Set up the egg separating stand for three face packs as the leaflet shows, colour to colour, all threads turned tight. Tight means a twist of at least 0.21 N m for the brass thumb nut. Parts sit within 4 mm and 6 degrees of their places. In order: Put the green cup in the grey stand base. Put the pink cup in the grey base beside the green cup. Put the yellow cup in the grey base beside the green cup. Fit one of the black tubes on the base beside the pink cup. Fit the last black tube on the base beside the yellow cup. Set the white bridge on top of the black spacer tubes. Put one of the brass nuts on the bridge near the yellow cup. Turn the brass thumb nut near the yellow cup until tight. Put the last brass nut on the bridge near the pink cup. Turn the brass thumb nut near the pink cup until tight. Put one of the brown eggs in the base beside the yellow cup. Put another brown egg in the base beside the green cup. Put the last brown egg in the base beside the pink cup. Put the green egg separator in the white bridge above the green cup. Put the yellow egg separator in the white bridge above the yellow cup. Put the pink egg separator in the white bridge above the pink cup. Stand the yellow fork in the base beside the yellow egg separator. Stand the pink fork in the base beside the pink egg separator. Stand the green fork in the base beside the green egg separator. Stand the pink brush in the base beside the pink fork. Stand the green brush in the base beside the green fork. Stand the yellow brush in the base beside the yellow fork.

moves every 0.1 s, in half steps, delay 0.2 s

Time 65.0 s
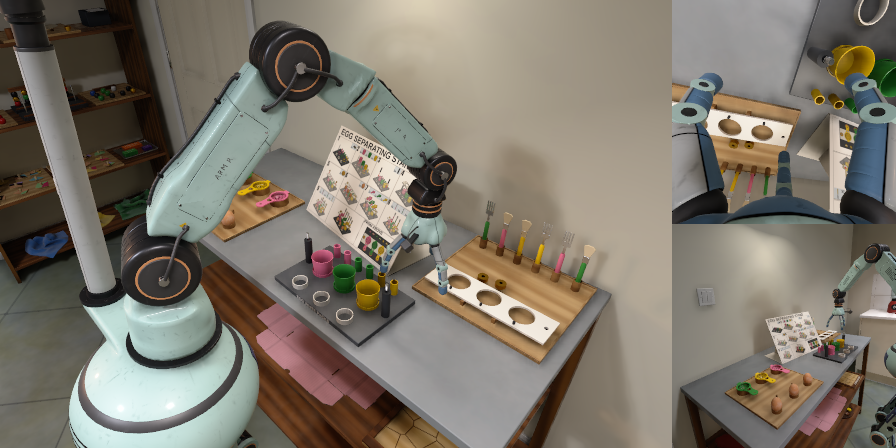C534 R543657443500600499456501590142t500420646i569540647m431540647e480539419

R545520510502536500500
R545520510502536500500
R545518510500536498500
R545518510500536498500
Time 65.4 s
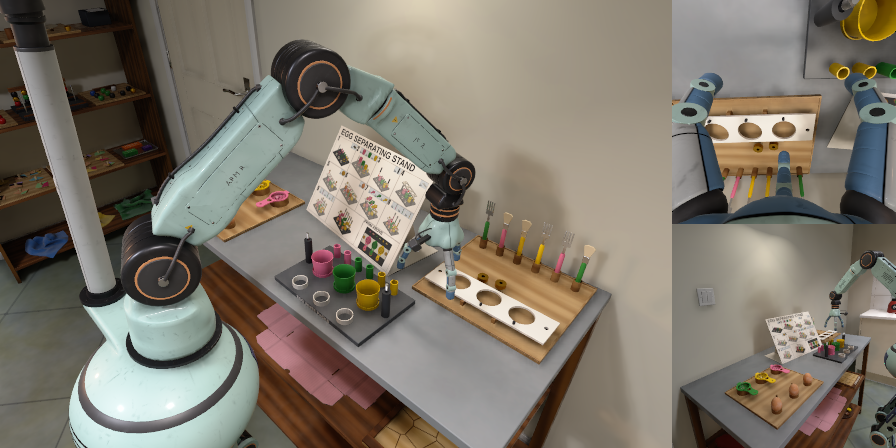C534 R553661445499600500482500598142t500420646i569540647m431540647e487546421

R545518510500536500500
R545520510500536500500
R543520511500536498500
R545520510500536498500
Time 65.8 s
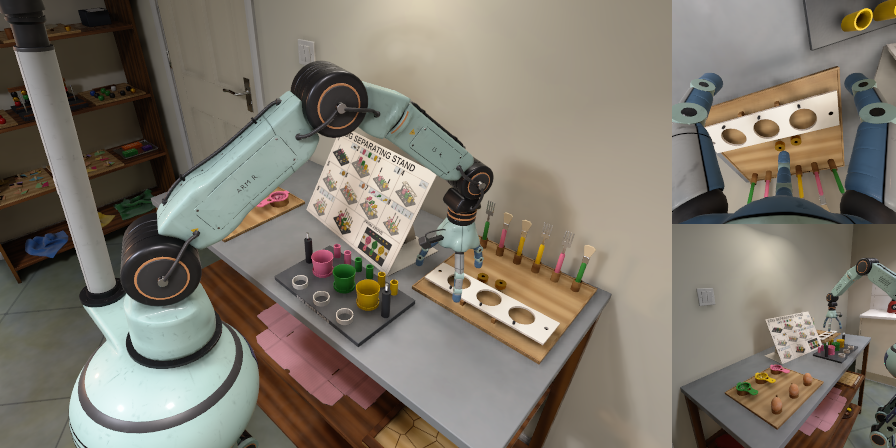C534 R562665447499600499510501600142t500420646i569540647m431540647e494554422

R545518510500536498500
R545518508502536500500
R545520510502536500500
R545520510500536498500
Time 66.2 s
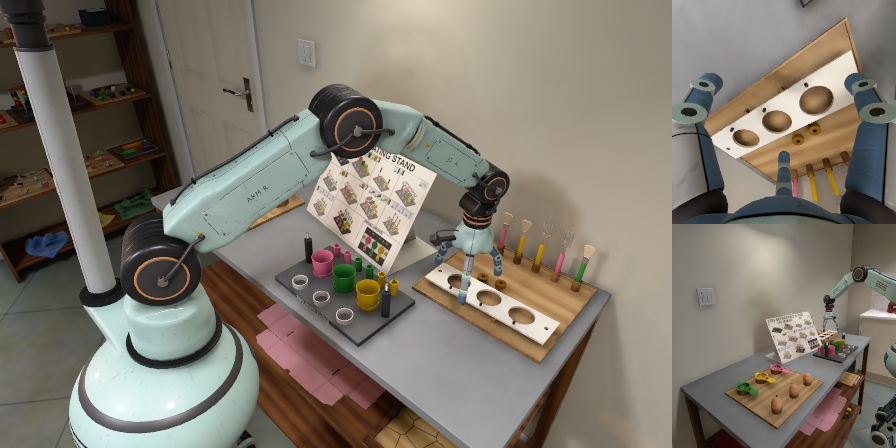C534 R572669450500600499536501593142t500420646i569540647m431540647e500564424

R543520511500536498500
R541518509500534498500
R537516507500530498500
R529510506500522500500
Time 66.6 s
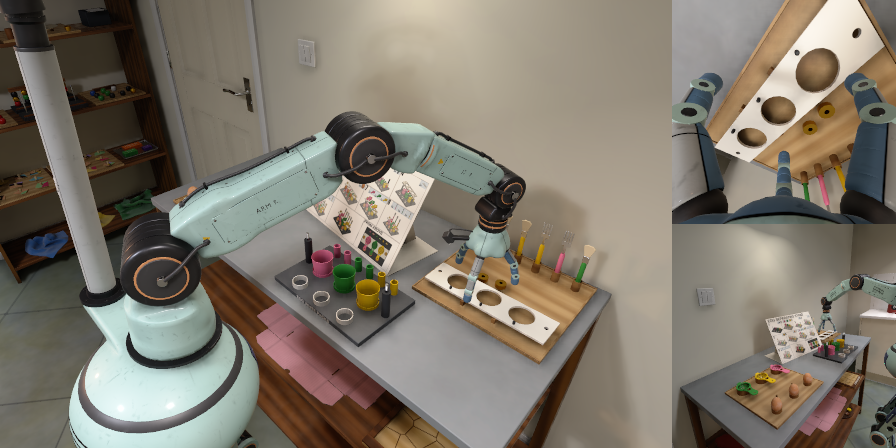C534 R582673452500600500560500580142t500420646i569540647m431540647e506576425

R518506505500514500500
hold
hold
R500502500
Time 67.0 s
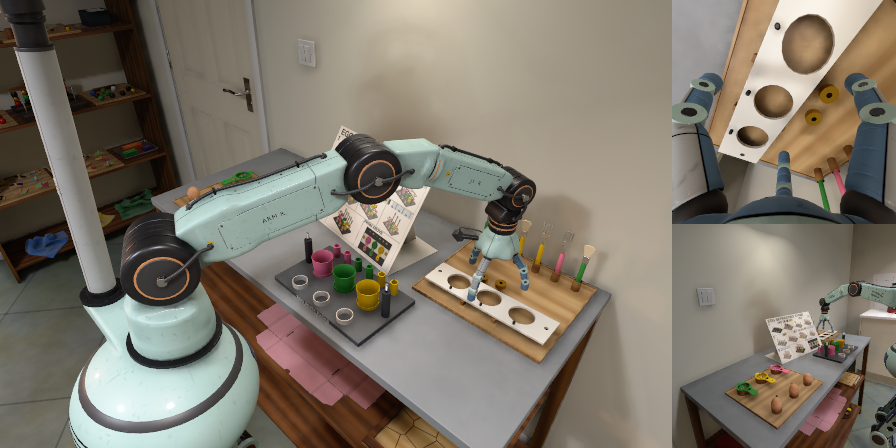C534 R587675453500600500571500570142t500420646i569540647m431540647e509586425

R500502500
hold
hold
R500508500
R500520498502500498500t500502500i499500500m501499500
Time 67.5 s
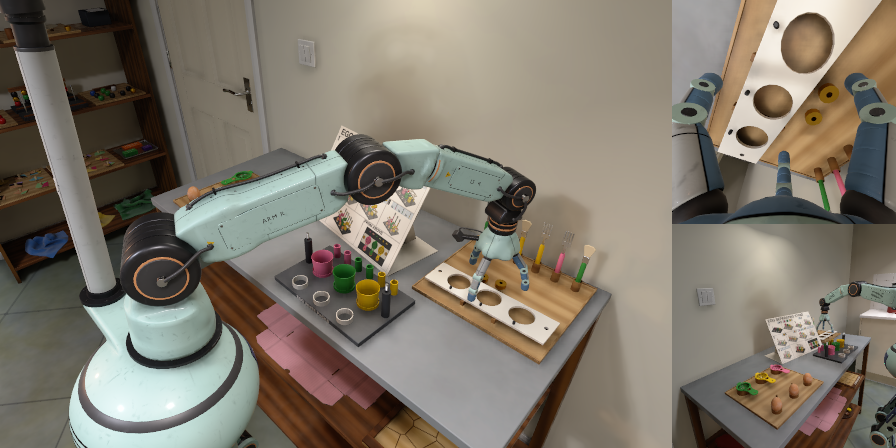C534 R587675453500600500571500570142t500420646i569540647m431540647e509587425

R498536498t500505502i495497502m505497502
R498544498t500502500i498499500m502499500
R500540500t500504502i495497502m505497502
R500526500t500508502i490494503m509495503
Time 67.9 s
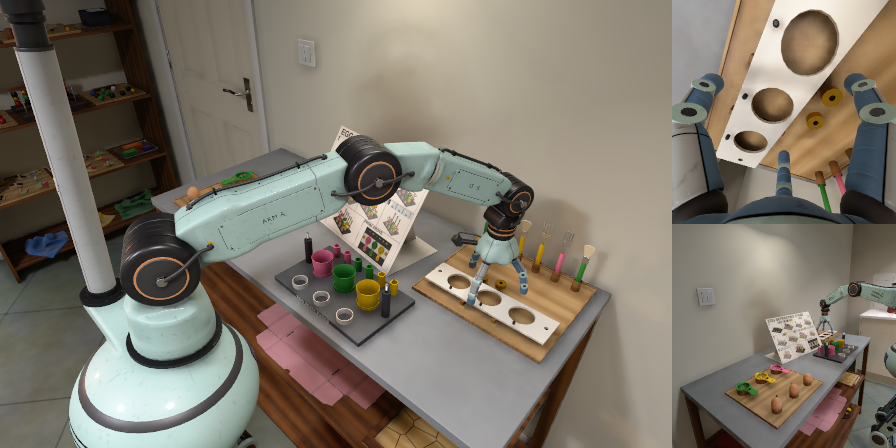C534 R587680453501600501571499570140t500422647i568539647m433539647e509588425

Rt500501500i499499500m501499500
R500504500t500503500i495497501m505497501
Rt500494498i506504497m497501498
Rt500502499i501501498m495502498
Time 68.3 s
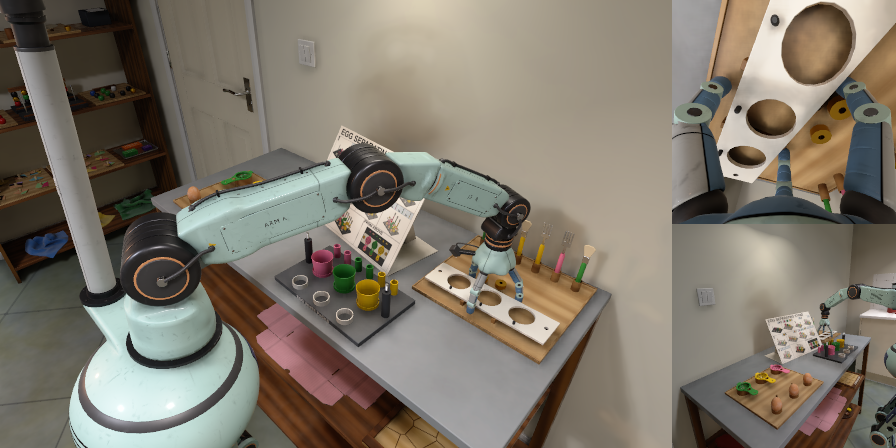C534 R587686453501600501571499570127t500429649i560535649m436537649e510591425

Rt500503499
Rt500506499i498499499m497501499
Rt500504500i497498500
Rt500503500i497498500
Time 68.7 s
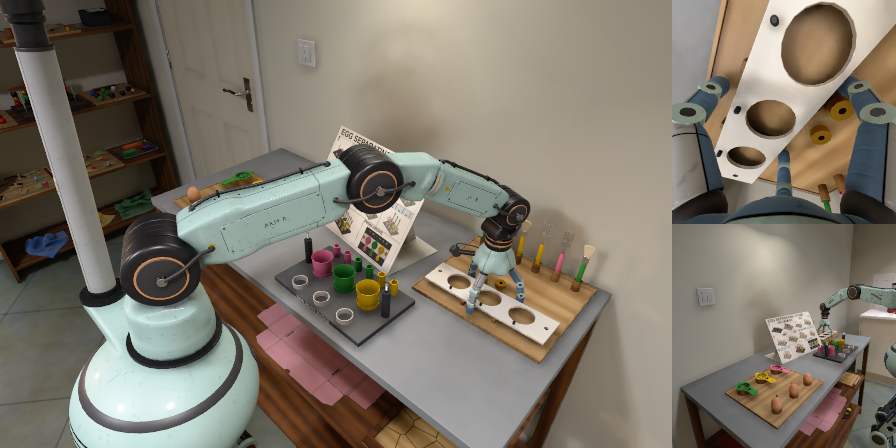C534 R587686453501600501571499570131t500429647i562536647m432539647e510591425

Ri497498500
Ri497498500
Ri497498500
Rt500499500i497498500
Rt500496500i496498500
Ri496498500
Ri496498500
Ri496498500
Ri496497500
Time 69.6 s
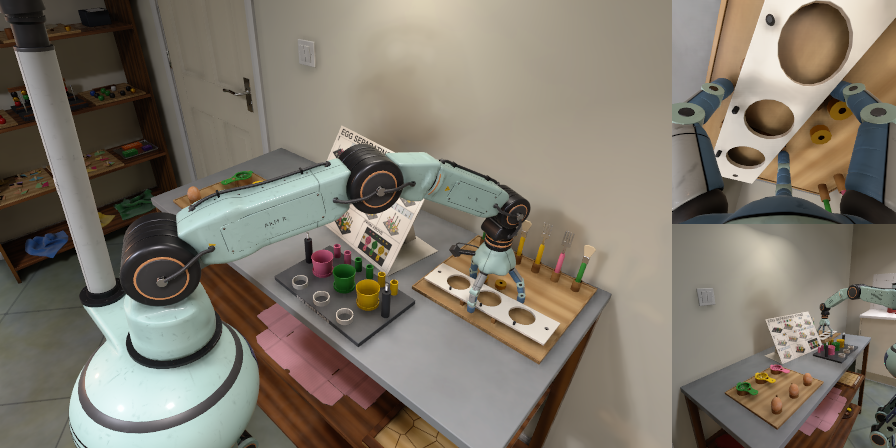C534 R587686453501600501571499570125t500430647i554532647m432539646e510591425

Ri496497500
Ri496497500
Ri496497500
Ri496498500
Ri496498500
Ri496498500
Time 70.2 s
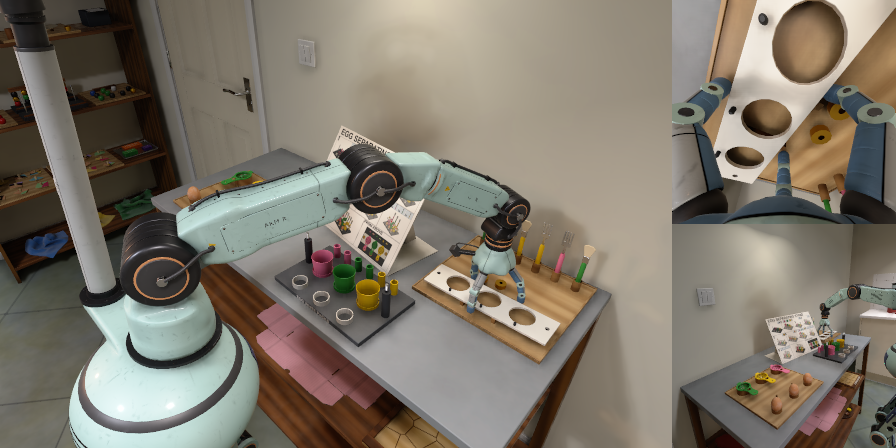C534 R587686453501600501571499570120t500429647i548527647m432539646e510591425

Ri496497500
Ri500499500
Rt500507500i495497499m507497502
Rt500512501i490494499m513493504
Rt500515501i485491498m517490504
Rt500512501i486489498m514492503
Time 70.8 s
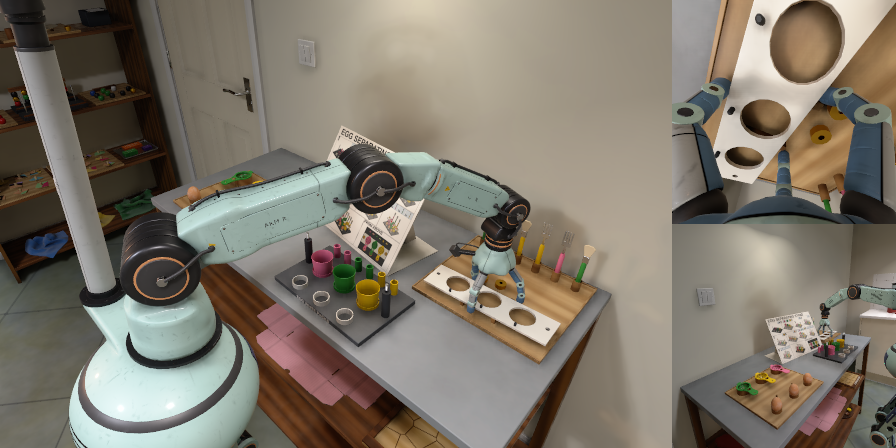C534 R587686453501600501571499570114t500431647i543526646m435538647e510591425

Ri487488498
Ri488488498m512494502
hold
R498498500
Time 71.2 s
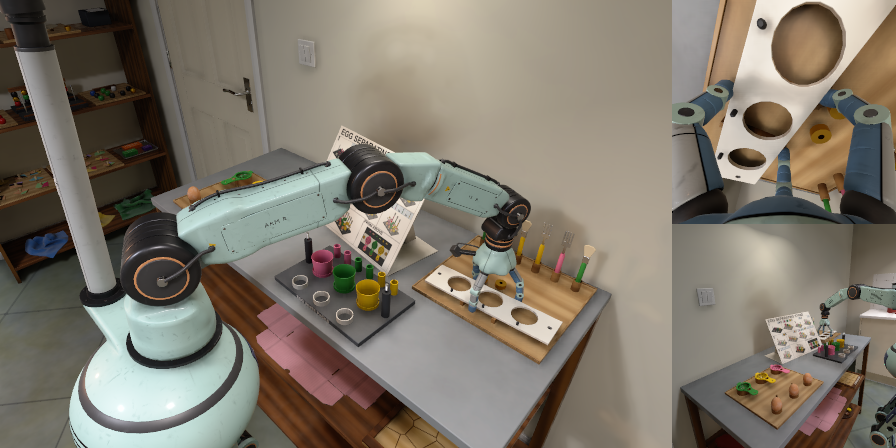C534 R587686453501600501571499570109t500434647i542527646m438536648e510591425

R498486500m507494502
R498474496t500511501i487487498m501495501
R489468487i488485498m498497500
R476468480
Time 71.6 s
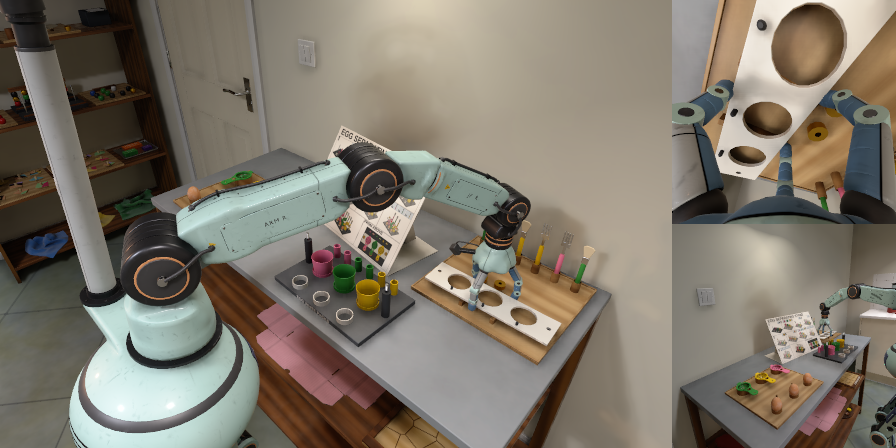C534 R587684453501600501571499571102t500434647i541527646m447533650e510591425

R450462478i491486498m505497501
R424456480
R407452488
R399452494498502502500
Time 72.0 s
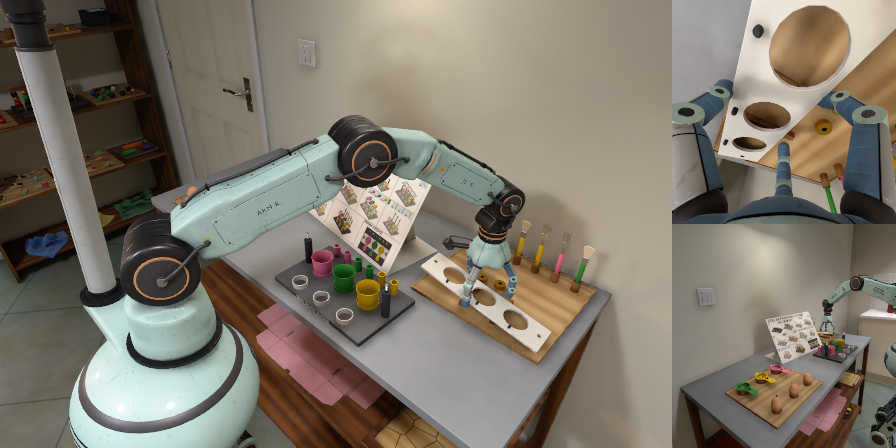C534 R579677449501600501571498570101t500433647i539527646m447530650e507577423

R400452502
R402452506
R399450510t500512501i492486498
R399454514500502502500
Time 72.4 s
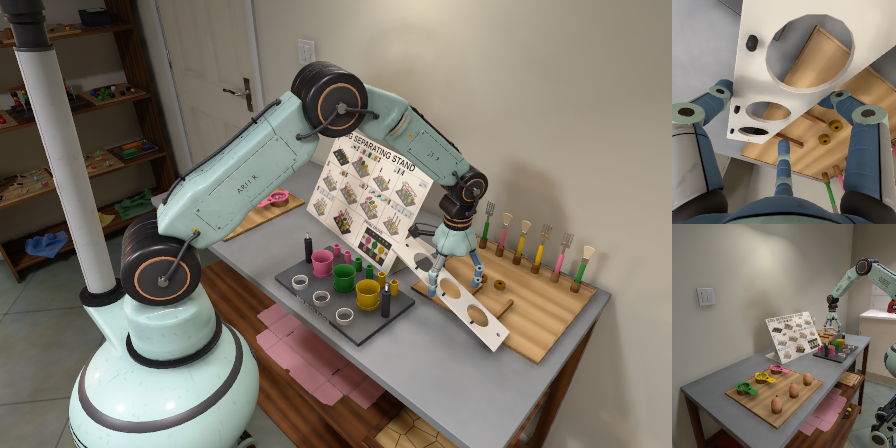C534 R558667448502600500572499570098t500433647i540526646m451528651e494554423

R397466521
R396480523
R396492527
R394498533
